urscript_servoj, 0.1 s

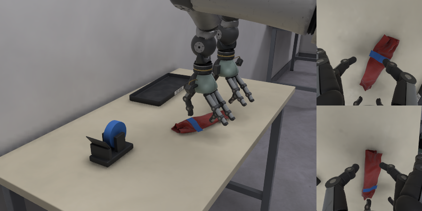R joints 102 17 -116 88 -68 11 -19, 566 -96 73, 1 -1 -100, -100 3 -1, 49, tips 0 -34 145, 23 102 129, 0 33 146, -23 101 131. L joints 101 16 -116 91 -67 10 -11, 542 70 64, 0 0 -100, 100 6 0, 64, tips 0 43 145, 23 -101 131, 0 -39 146, -23 -100 131. Torso joints 710. Base. Camera -31 864 510, 64 -66 -39, -72 -69 -2
servoj([1.7743, 0.3046, -2.0234, 1.5282, -1.1949, 0.1960, -0.3262]) # right
rq_move(155) # right
set_thumb([0.000, -0.034, 0.145]) # right
set_index([0.023, 0.102, 0.129]) # right
set_middle([0.000, 0.033, 0.146]) # right
set_ring([-0.023, 0.101, 0.131]) # right
servoj([1.7640, 0.2787, -2.0179, 1.5907, -1.1690, 0.1759, -0.2007]) # left
rq_move(125) # left
set_thumb([0.000, 0.043, 0.145]) # left
set_index([0.023, -0.101, 0.131]) # left
set_middle([0.000, -0.039, 0.146]) # left
set_ring([-0.023, -0.100, 0.131]) # left
set_torso([0.710])
set_base([0.000, 0.000, 0.0000])

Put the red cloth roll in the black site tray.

servoj([1.7693, 0.3114, -2.0119, 1.5391, -1.2043, 0.1878, -0.2703]) # right
rq_move(154) # right
set_thumb([0.000, -0.035, 0.145]) # right
set_index([0.023, 0.103, 0.129]) # right
set_ring([-0.023, 0.103, 0.128]) # right
servoj([1.7775, 0.2898, -2.0432, 1.5401, -1.1596, 0.2094, -0.3300]) # left
rq_move(126) # left
set_thumb([0.000, 0.041, 0.145]) # left
set_index([0.023, -0.103, 0.129]) # left
set_middle([0.000, -0.040, 0.146]) # left
set_ring([-0.023, -0.103, 0.129]) # left
set_base([0.000, 0.000, -0.0002])
